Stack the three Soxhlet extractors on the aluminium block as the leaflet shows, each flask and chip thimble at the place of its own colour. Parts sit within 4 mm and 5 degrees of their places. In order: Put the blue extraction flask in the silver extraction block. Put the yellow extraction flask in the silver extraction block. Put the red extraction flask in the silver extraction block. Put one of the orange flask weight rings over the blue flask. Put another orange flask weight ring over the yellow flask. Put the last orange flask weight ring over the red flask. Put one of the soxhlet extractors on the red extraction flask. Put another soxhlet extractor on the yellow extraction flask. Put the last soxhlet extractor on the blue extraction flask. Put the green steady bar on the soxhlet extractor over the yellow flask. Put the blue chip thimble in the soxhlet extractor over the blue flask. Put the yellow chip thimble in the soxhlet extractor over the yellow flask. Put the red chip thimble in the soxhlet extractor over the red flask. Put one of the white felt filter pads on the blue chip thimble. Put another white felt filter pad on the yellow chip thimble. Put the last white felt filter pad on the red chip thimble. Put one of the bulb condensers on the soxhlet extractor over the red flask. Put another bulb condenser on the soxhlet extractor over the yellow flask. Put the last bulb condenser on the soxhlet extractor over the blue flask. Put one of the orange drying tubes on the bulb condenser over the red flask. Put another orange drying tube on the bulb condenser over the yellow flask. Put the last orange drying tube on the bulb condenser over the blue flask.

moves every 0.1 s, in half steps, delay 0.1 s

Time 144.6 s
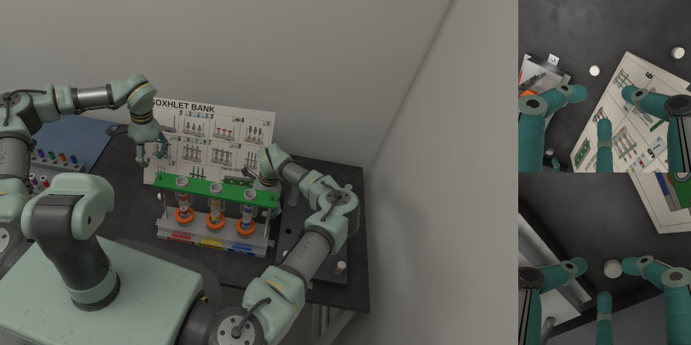C547 R529741430500600500594500533043t500470646i526515646m474515646e560659369 L438705451500600499424501565044t500530646i526485646m474485647e374646422

R499522498
hold
R501500497
Rt500503500i497499500m503499500
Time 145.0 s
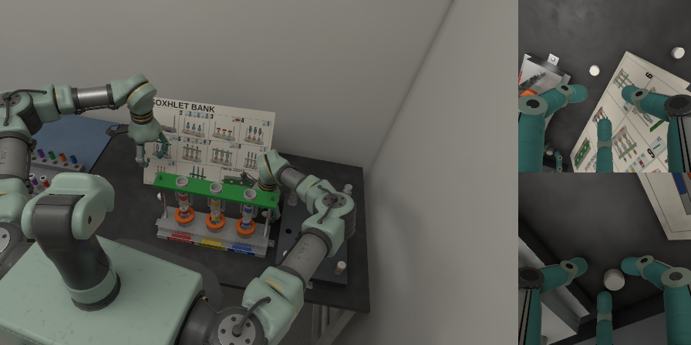C547 R529746430500600500594500533043t500470646i526515646m474515646e559663369 L438705451500600499424501565044t500530646i526485646m474485647e374646422

Rt500511500i491495500m509495500
Rt500502500i499500500m501500500
Rt500502499i496498499m504498499
Rt500504500i496498500m504498500
